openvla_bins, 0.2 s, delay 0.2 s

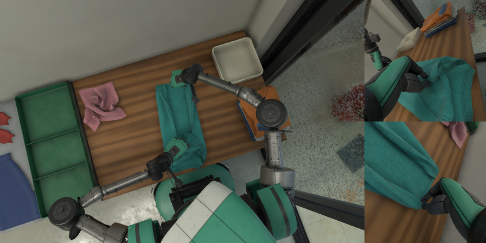R 9 -183 1171, 30 -14 94, -94 13 32, 0, tips 9 41 124, 17 51 125, 6 45 63, -10 43 56, -22 42 51. L 5 120 1110, 15 2 99, -65 75 8, 0, tips 15 -40 126, 18 -53 126, 6 -45 63, -10 -43 56, -22 -42 51. Base. Camera 1164, 0 -17 -99

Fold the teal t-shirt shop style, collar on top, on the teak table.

127 128 128 128 128 128 0 128 128 128 128 128 128 128 128 128 128 128 128 128 128 128 126 129 128 130 128 126 1 128 128 128 128 128 128 128 128 128 128 128 128 128 128 128 128 128 128
